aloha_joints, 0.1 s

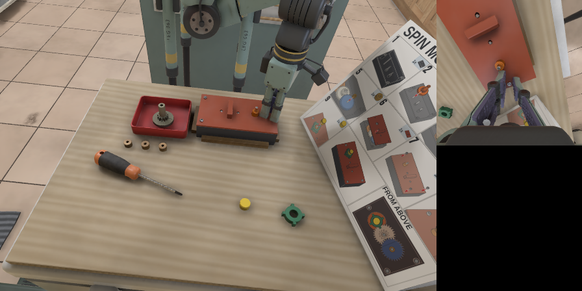R joints -100 111 71 117 63 96 -93, 545 227 79, 0 0 -100, -94 34 0, 14. Torso joints 563. Base. Camera 1032 135 516, -63 -3 -78, -14 99 7
[-1.738, 1.942, 1.245, 2.039, 1.093, 1.675, -1.615, 0.11, 0.563, 0.000, 0.000, 0.000]

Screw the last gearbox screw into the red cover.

[-1.732, 1.951, 1.252, 2.031, 1.088, 1.669, -2.153, 0.11, 0.562, 0.000, 0.000, 0.000]
